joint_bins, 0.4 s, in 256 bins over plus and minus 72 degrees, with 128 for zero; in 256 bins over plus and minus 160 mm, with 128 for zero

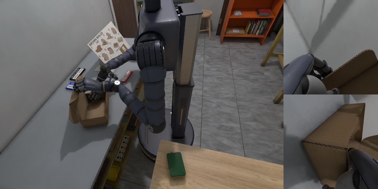R joints 19 21 -49 97 31 -44 -70, 511 0 796, 71 2 -70, -15 98 -13, 36, tips 14 26 124, 21 78 125, 4 77 125, -13 76 121, -27 79 109. L joints -3 22 -41 122 -80 -53 81, 498 129 1001, 90 12 -42, -42 -5 -91, 20, tips 15 -30 124, 21 -65 125, 5 -65 124, -13 -63 121, -28 -66 109. Torso joints 743. Base. Camera 53 734 1583, 10 -67 -73, -99 -2 -12

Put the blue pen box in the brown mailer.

136 128 139 142 149 91 159 255 128 113 129 128 140 128 128 144 128 128 143 127 128 140 124 126 124 128 156 172 106 80 83 128 128 129 128 130 129 128 130 129 128 127 128 127 126 128 128 128 128 128
